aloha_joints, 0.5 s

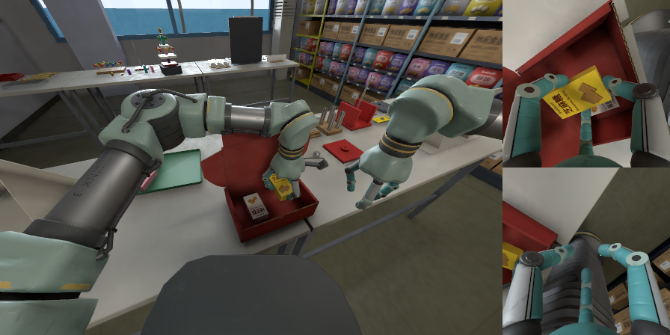R joints 115 61 -101 125 -111 113 -2, 381 -292 155, -1 0 -100, -89 -46 1, 44, tips 0 -30 146, 26 15 147, -25 15 147. L joints 101 -1 -97 88 -112 98 -100, 459 -106 95, 6 -3 -100, -93 -37 -4, 59, tips 0 36 146, 33 -20 146, -33 -19 146. Torso joints 246. Base. Head 0 42. Camera 108 -3 508, 73 0 -68, 0 -100 0
[1.765, -0.021, -1.691, 1.528, -1.953, 1.703, -1.750, 0.41, 0.000, 0.036, 0.146, 0.033, -0.020, 0.146, -0.033, -0.019, 0.146, 2.015, 1.068, -1.763, 2.174, -1.935, 1.980, -0.042, 0.31, 0.000, -0.030, 0.146, 0.026, 0.015, 0.147, -0.025, 0.015, 0.147, 0.246, 0.000, 0.000, 0.000, 0.000, 0.742]

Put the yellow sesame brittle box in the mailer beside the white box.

[1.646, -0.020, -1.739, 1.542, -2.046, 1.633, -1.694, 0.31, 0.000, 0.028, 0.144, 0.017, -0.013, 0.142, -0.018, -0.013, 0.142, 2.017, 1.068, -1.763, 2.174, -1.934, 1.982, -0.043, 0.31, 0.000, -0.030, 0.146, 0.026, 0.015, 0.147, -0.026, 0.015, 0.147, 0.246, 0.000, 0.000, 0.000, 0.000, 0.742]
